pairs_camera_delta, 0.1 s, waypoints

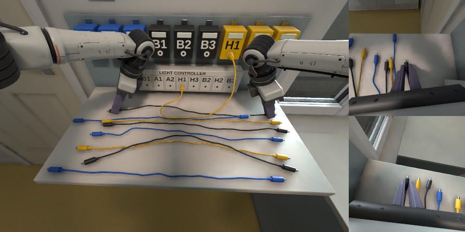R 345 -11 548, 50 59 63, 0 73 -69, 12. L -219 -27 563, -49 65 58, -15 -72 68, 12. Base. Camera 407, 0 -69 -73

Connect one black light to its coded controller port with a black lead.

R: position x=-2 y=-5 z=-12 rotation rx=+0.0 ry=-0.6 rz=+0.1 grip=-12 | L: position x=+0 y=-4 z=-12 rotation rx=-0.1 ry=+0.1 rz=-0.1 grip=-12 | base forward=+0 left=+0 turn_left=+0.0
